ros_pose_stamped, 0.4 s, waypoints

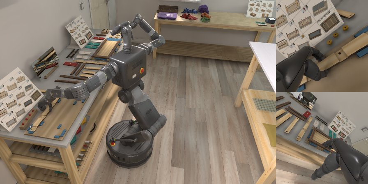R 328 -396 275, 0 0 -100, 95 30 0, 96, tips 15 -12 123, 21 106 124, 4 106 125, -13 107 122, -28 104 102. L 324 603 29, 2 0 -100, -91 -42 -2, 33, tips 15 -23 124, 23 -71 126, 6 -70 126, -10 -37 60, -22 -41 52. Base. Camera -916 1127 1119, 46 -64 -62, -80 -59 1
right_pose: {position: {x: 0.3278, y: -0.3962, z: 0.2746}, orientation: {x: 0.592, y: 0.806, z: 0.001, w: 0.000}}
right_gripper: {position: 0.0960}
right_thumb: {thumb_x: 0.0150, thumb_y: -0.0121, thumb_z: 0.1231}
right_index: {index_x: 0.0211, index_y: 0.1057, index_z: 0.1242}
right_middle: {middle_x: 0.0040, middle_y: 0.1064, middle_z: 0.1253}
right_ring: {ring_x: -0.0125, ring_y: 0.1068, ring_z: 0.1216}
right_little: {little_x: -0.0282, little_y: 0.1044, little_z: 0.1022}
left_pose: {position: {x: 0.3238, y: 0.6035, z: 0.0287}, orientation: {x: -0.842, y: 0.539, z: -0.010, w: 0.004}}
left_gripper: {position: 0.0330}
left_thumb: {thumb_x: 0.0152, thumb_y: -0.0226, thumb_z: 0.1244}
left_index: {index_x: 0.0232, index_y: -0.0707, index_z: 0.1256}
left_middle: {middle_x: 0.0058, middle_y: -0.0704, middle_z: 0.1257}
left_ring: {ring_x: -0.0095, ring_y: -0.0369, ring_z: 0.0602}
left_little: {little_x: -0.0215, little_y: -0.0407, little_z: 0.0523}
base: {forward: 0.0000, left: 0.0000, turn_left: 0.000}

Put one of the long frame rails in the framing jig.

right_pose: {position: {x: 0.3277, y: -0.3962, z: 0.2746}, orientation: {x: 0.592, y: 0.806, z: 0.001, w: -0.001}}
right_thumb: {thumb_x: 0.0149, thumb_y: -0.0120, thumb_z: 0.1231}
right_index: {index_x: 0.0211, index_y: 0.1056, index_z: 0.1242}
right_middle: {middle_x: 0.0039, middle_y: 0.1063, middle_z: 0.1253}
right_ring: {ring_x: -0.0126, ring_y: 0.1067, ring_z: 0.1216}
right_little: {little_x: -0.0282, little_y: 0.1043, little_z: 0.1022}
left_pose: {position: {x: 0.3238, y: 0.6033, z: 0.0284}, orientation: {x: -0.843, y: 0.539, z: -0.010, w: 0.004}}
left_gripper: {position: 0.0456}
left_thumb: {thumb_x: 0.0150, thumb_y: -0.0151, thumb_z: 0.1244}
left_index: {index_x: 0.0234, index_y: -0.0772, index_z: 0.1256}
left_middle: {middle_x: 0.0059, middle_y: -0.0777, middle_z: 0.1258}
left_ring: {ring_x: -0.0095, ring_y: -0.0379, ring_z: 0.0612}
left_little: {little_x: -0.0215, little_y: -0.0407, little_z: 0.0543}
